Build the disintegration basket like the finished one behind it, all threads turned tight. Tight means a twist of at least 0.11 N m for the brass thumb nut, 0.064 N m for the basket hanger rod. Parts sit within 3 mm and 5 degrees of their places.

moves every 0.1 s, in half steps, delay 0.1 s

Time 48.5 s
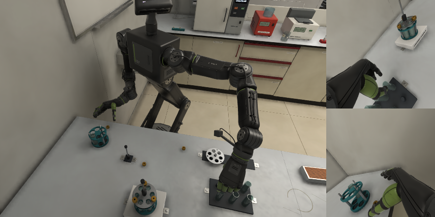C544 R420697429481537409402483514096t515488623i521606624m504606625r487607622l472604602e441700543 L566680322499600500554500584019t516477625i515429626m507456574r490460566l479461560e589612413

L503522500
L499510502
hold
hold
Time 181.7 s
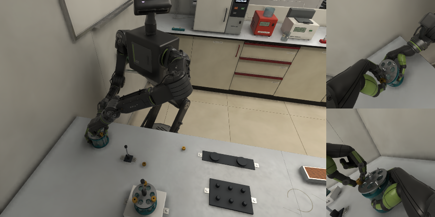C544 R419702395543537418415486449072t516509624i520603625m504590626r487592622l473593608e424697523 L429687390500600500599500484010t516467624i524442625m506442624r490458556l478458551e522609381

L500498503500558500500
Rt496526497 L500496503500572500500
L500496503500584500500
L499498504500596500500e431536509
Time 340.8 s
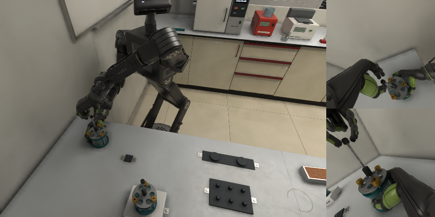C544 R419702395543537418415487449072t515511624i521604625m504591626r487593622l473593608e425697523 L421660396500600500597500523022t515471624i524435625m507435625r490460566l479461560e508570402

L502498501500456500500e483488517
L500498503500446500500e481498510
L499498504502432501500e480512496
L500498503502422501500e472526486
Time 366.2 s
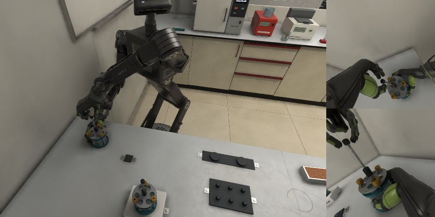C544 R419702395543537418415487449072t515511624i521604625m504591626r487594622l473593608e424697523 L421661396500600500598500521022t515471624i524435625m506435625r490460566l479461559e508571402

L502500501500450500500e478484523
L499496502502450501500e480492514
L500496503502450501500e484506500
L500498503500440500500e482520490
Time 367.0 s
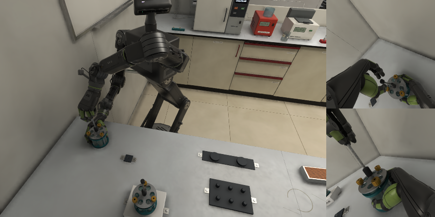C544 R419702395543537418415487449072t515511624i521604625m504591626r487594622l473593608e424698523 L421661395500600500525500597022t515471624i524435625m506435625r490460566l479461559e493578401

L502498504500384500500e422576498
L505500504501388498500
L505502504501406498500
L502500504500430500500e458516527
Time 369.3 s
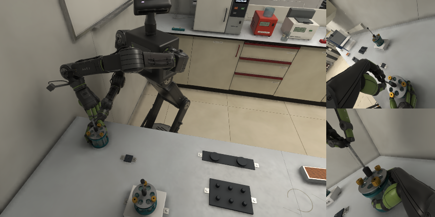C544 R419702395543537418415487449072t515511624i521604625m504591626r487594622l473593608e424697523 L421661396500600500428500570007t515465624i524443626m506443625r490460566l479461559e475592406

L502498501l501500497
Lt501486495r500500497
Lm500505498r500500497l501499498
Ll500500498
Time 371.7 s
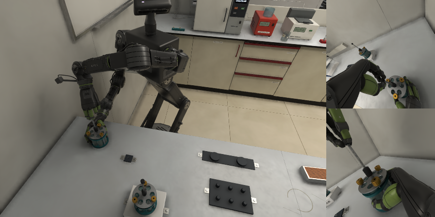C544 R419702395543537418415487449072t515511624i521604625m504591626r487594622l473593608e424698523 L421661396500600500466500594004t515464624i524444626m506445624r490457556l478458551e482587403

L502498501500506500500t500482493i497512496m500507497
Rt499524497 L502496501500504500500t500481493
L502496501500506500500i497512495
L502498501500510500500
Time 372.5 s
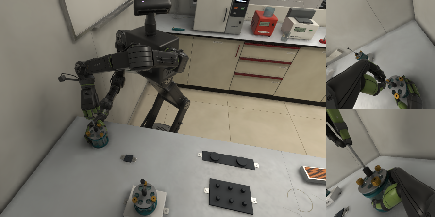C544 R419702395543537418415487449072t515511624i521604625m504591626r487594622l473593608e425698523 L421661396500600501480499598004t516464624i524444626m506446625r490457556l478458551e485587401

L502498501499506502500
L500496503499506502500
L500496503500506500500
hold
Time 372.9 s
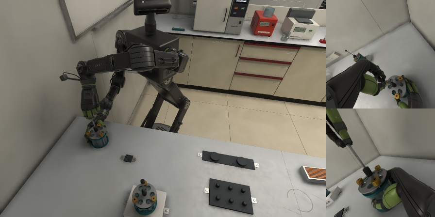C544 R419702395543537418415487449072t515511624i521604625m504591626r487594622l473593608e425698523 L421661396500600501484499599004t516464624i524444626m506446625r490457556l478458551e486587400

L502498501500504500500
L502498501500506500500
L502496501500506500500t498481492i497513495m499506497
L500496503500506500500
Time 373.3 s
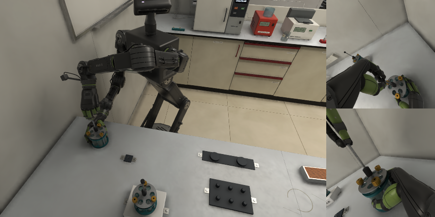C544 R419702395543537418415487449072t515511624i521604625m504591626r487594622l473593608e425698523 L421661396500600501487499599004t516464624i524444626m506446625r490457556l478458551e487587400

hold
L502496501500504500500
L502496501500506500500
L502496501499506502500
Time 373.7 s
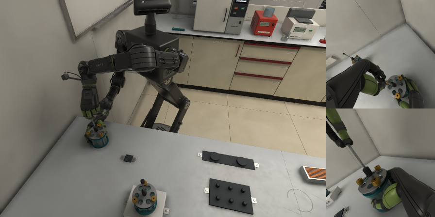C544 R419702395543537418415487449072t515511624i521604625m504591626r487594622l473593608e425698523 L421661396500600501491499600003t516463624i524444626m505446625r490457556l478458551e487586399

L502498501499506502500
L502498501500506500500t497482493
hold
L500496503500504500500
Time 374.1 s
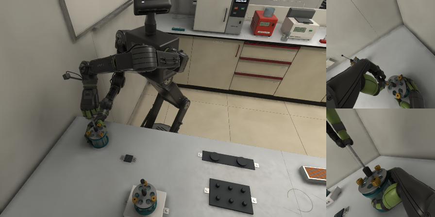C544 R419702395543537418415487449072t515511624i521604625m504591626r487594622l473593608e425698523 L421661396500600500494499600003t516463624i524444626m505446624r490457556l478458551e488586399

L500496503500506500500
L502496501500510500500
L502496501500514500500
L502496501500516500500
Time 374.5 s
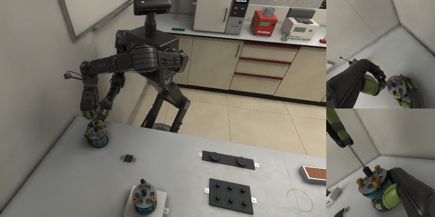C544 R419702395543537418415487449072t515511624i521604625m504591626r487594622l473593608e425698523 L421661396500600501501499600003t516463624i524444626m505446624r490457556l478458551e490586398

L502496501500514500500t496482493m501505498e510494498
hold
hold
L500498503
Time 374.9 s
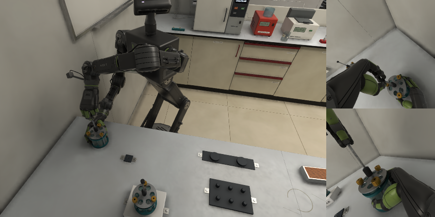C544 R419702395543537418415487449072t515511624i521604625m504591626r487594622l473593608e425698523 L421661396500600501507499600004t516464624i524444626m506446625r490457556l478458551e491585398

hold
hold
L499498504
Lt495481492
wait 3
L500498503t496489496i498508497m500503498
Lt499498500i500501500m500501500
Lt500502500i500498500m500498500
Lt500504500i500496500m500496500
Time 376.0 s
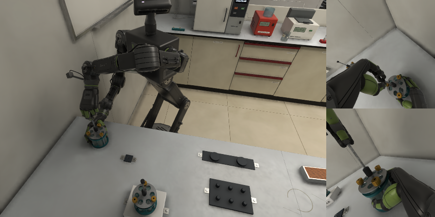C544 R419702395543537418415487449072t515511624i521604625m504591626r487594622l473593608e425698523 L421661396500600501507499600006t516465624i525443626m506445625r490457556l478458551e491585398

Lt500507500i501490500m500490500r500501502l500501501
Lt499507500i499491499m500490500r500503503
Lt499503500i499495499m500492500r500502506l500501504
Lm500498500r500501504
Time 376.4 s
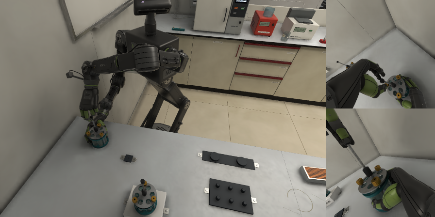C544 R419702395543537418415487449072t515511624i521604625m504591626r487594622l473593608e424698523 L420661396500600501508499600023t515472624i524434625m506434625r490460559l478460552e491586398

Li500501500r500500503l501501506
Lr500500502
Lr500500502l501501504
Lr500500502
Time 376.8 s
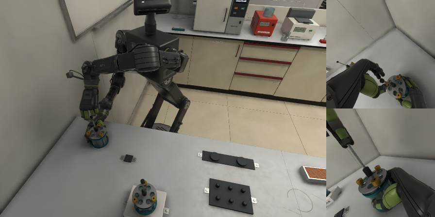C544 R419702395543537418415487449072t515511624i521604625m504591626r487594622l473593608e424698523 L421661396500600501508499600021t515471624i524435625m506435625r490460563l479461558e491586398

Lr500500502
Lr500500502l500500501
Lr500500502
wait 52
Rt500512499i500495502m500495500r500498500 Lt500513500i500487500m500488500
Rt499500500i500499500m500499500r500500501 Lt500520500i500480500m500481500
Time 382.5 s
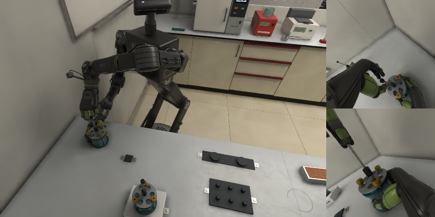C544 R419702395543537418415487449072t515511624i521604625m504591626r487594622l473593608e424698523 L421661396500600501508499600025t515473624i524433625m506432625r490460566l478461560e491586398

Rt500498500i500501499m500502500r500502500l500502499
Rt500497500m500504500r500505500l500504499 Lt500510500m500491500
Rt500486500i501501500m500511500r500511499l500510495
Rt500478497m500515499r500511500l499511494
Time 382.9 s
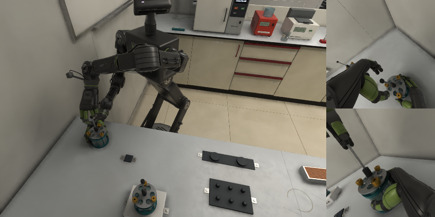C544 R419702395543537418415487449081t515504625i520604625m504596626r487599622l473597606e424698523 L421661396500600501508499600060t515491624i524416625m506416625r490460566l478461560e491586398

Rt500479496i501502499m500511499l500507496
Rt500491498m500505499r500503500l499506497
Rt500499501
Ri501502499
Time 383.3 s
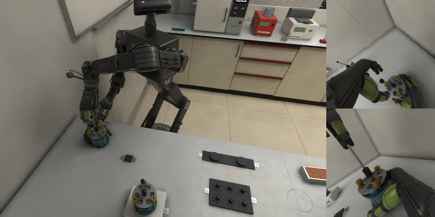C544 R419702395543537418415486449096t515485622i521604625m504607625r487607622l472604603e424698523 L421661396500600501508499600060t515491624i524415625m506416625r490460566l478461560e491586398

hold
Ri500503499
R502496504i500504499 L502488501
R498494509 L502470501
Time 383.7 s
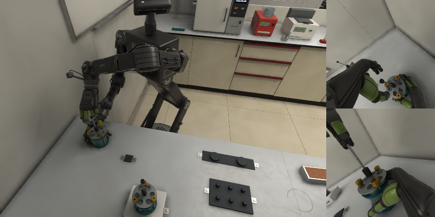C544 R419702395543537418415486449096t515487623i521606624m504607625r487607622l472605602e424698523 L421660396500600501508499600060t515491624i524415625m506416625r490460566l478461560e491585398

R493494518500502500500i500501499l500499500 L504450501500502500500
R486496528500506500500i500499500 L510436498
R484496537500506500500 L533444486500510500500
R483494538499506502500i500499501 L570462468499522502500e596482472
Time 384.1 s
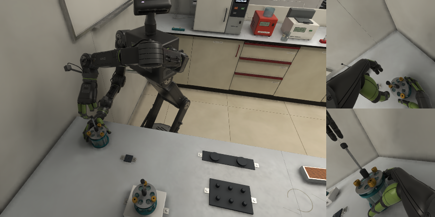C544 R416701400541537416413487452096t515487623i521606624m504607625r487607622l472604602e425698528 L423649394500600501511499599060t515491624i524415625m506416625r490460566l478461560e498581398

R487492539500508500500 L599478453499530502500e632496464
R492486540500510500500 L609486444496534502500e649514465
R499478541500514500500 L604490432489534506500e654534472
R502468544499518502500 L589494416478532513500e650552482
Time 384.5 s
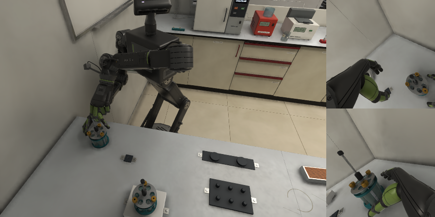C544 R414698409534537414410486459096t515487623i521606624m504607625r487607622l472604602e430699536 L445646382497600497535504594060t515491624i524415625m506416625r490460566l478461560e529583390

R506464545500520500500 L571502403467528519500e638576490
R508460546500520500500 L553506393458524524500e622600494
R509458548500522500500e555500522 L551510401454522529500e615610507
R510460546498522499500e536498523 L559512426451520532500e620616530
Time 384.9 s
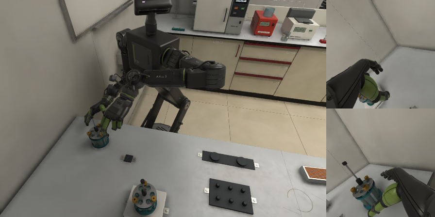C544 R415690419520537409405486473096t515487623i521606624m504607625r487607622l472604602e444701541 L458647359477593471549537579060t515491624i524415625m506416625r490460566l478461560e558603390

R507464541498518499500e517498520 L573510474453518530500
R507472532499514502500e505498515 L583508530461516524500
R504482522499508502500e501500508 L577506561470512519500
R501492511e499500502 L563504562477508514500
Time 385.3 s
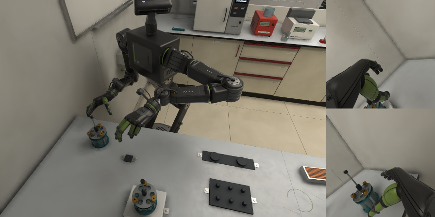C544 R417684426510537408402486484096t515487623i521606624m504607625r487607622l472604602e446700544 L474649360456575451548566558060t515491624i524415625m506416625r490460566l478461560e583624405

Re498500499 L544502546484506510500e558538574
L532502530491504508500e538520557
L518502516495502503500
hold
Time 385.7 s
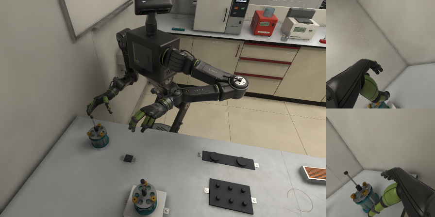C544 R417684426510537407402486484096t515487623i521606624m504607625r487607622l472604602e446700545 L481649368450567446545574550060t515491624i524415625m506416625r490460566l478461560e592630417

L499500502
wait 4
R497500500 L497498500
hold
L497498500
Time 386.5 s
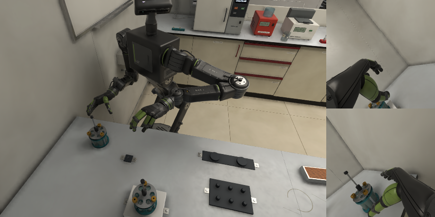C544 R416684426510537407402486484096t515487623i521606624m504607625r487607622l472604602e446700544 L481649368450567446545574550060t515491624i524415625m506416625r490460566l478461560e592630417

hold
hold
hold
hold
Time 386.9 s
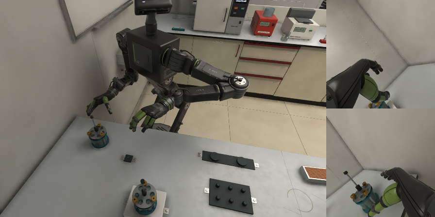C544 R416684426510537407402486484096t515487623i521606624m504607625r487607622l472604602e446700544 L481649368450567446545574550060t515491624i524415625m506416625r490460566l478461560e592630417

hold
hold
hold
hold
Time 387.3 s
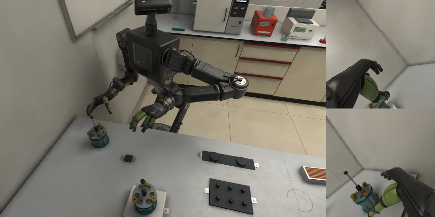C544 R416684426510537407402486484096t515487623i521606624m504607625r487607622l472604602e446700544 L481649368450567446545574550060t515491624i524415625m506416625r490460566l478461560e592630417

done
